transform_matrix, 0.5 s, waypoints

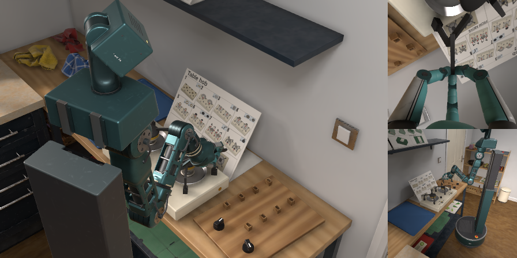R 506 -50 202, 83 -11 -54, 54 38 75, 3, tips 0 -10 152, 10 6 152, -6 4 151. Base. Camera -655 -604 1343, 68 38 -63, 49 -87 0
matrix: -0.120 0.539 0.834 0.506 0.920 0.377 -0.111 -0.050 -0.374 0.753 -0.541 0.202; gripper: 0.003; thumb: 0.000 -0.010 0.152; index: 0.010 0.006 0.152; middle: -0.006 0.004 0.151
base: 0.000 0.000 0.000

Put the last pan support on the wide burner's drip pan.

matrix: 0.197 0.502 0.842 0.479 0.887 -0.456 0.065 0.035 0.417 0.735 -0.535 0.201; thumb: 0.001 0.006 0.142; index: -0.008 -0.008 0.137; middle: 0.010 -0.006 0.140
